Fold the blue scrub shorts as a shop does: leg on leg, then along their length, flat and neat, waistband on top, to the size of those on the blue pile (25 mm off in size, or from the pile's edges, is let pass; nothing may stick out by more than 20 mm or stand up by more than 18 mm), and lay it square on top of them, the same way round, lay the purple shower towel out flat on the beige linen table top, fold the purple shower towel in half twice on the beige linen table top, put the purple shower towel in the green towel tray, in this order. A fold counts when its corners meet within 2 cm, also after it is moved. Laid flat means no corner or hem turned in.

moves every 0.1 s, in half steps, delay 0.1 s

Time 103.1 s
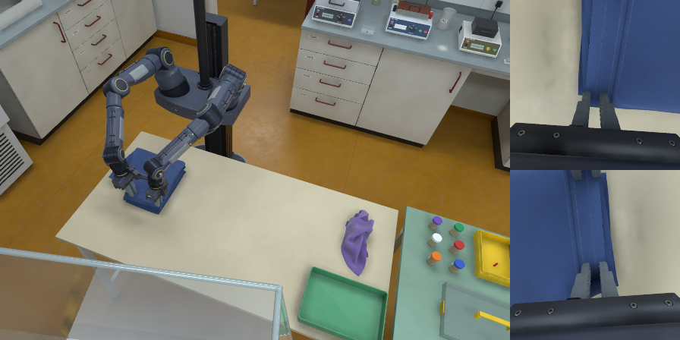C550 R374842492517597485464492407013e358756574 L406842480493600494534508594013e463757534

R487504506
R488504508502500504500
R485502507
R485504507502500504500
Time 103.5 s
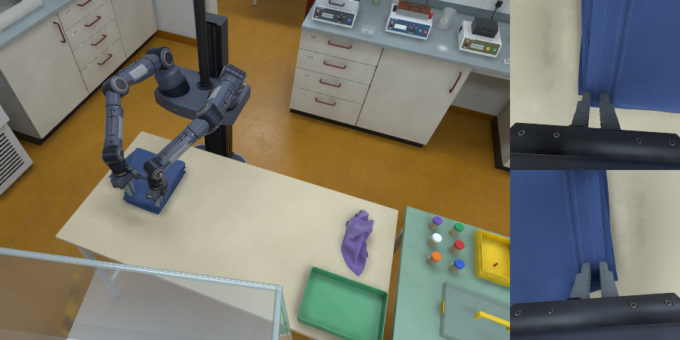C550 R372842493515598485464492407013e357755574 L406842480493600494534508594013e463757534

R485504507502500504500
R486502508502500504500
R484504509500500504500
R484504507500498504500
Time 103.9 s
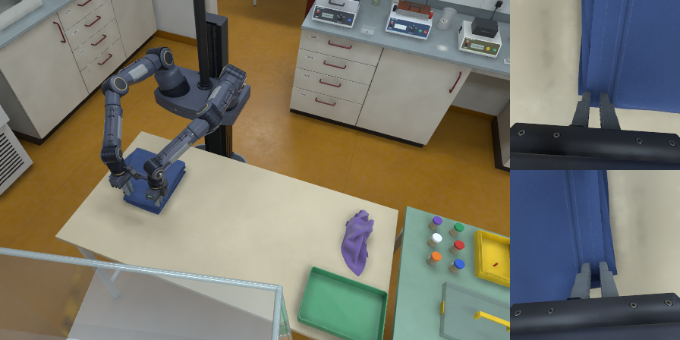C550 R370842494513598486464492407013e356754575 L406842480493600494534508594013e463757534

R484502507502500505500
R482504508
R485504507502500504500
R489502505
